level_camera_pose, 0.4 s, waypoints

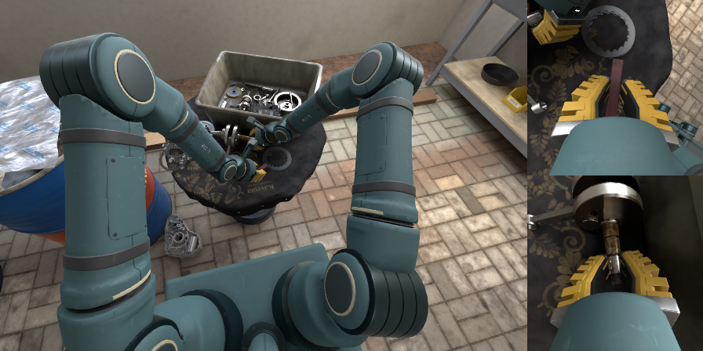R -41 680 565, -59 72 37, 21 -31 93, 15. L -25 655 407, 46 79 41, 67 0 -74, 14. Camera 724, 0 86 51, 100 0 0
R490670391441572537521469593015 L494664352546579541567500426014

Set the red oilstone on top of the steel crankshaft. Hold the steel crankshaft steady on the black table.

R490670391441572537521469593011 L471651376521579557594500465011
